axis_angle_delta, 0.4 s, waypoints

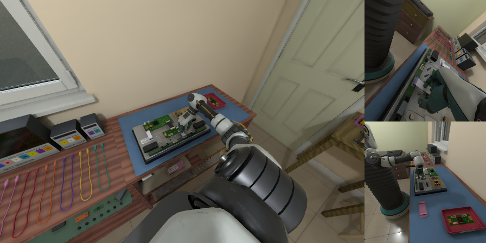R 400 -448 83, 1 2 -100, 26 97 2, 16, tips 14 24 124, 15 67 124, 7 43 74, -10 40 66, -21 40 59. Base. Head -46 46. Camera 47 -59 714, 48 -50 -72, -72 -70 0

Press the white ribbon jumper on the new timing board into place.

position: -0.2 -0.3 -0.6; rotation: -0.80 0.57 -0.22 1.1; gripper: 1.8; thumb: 0.0 0.0 0.0; index: 0.0 0.4 0.2; middle: 0.0 0.0 0.0; little: 0.0 0.0 0.0
base: 0.0 0.0 0.0
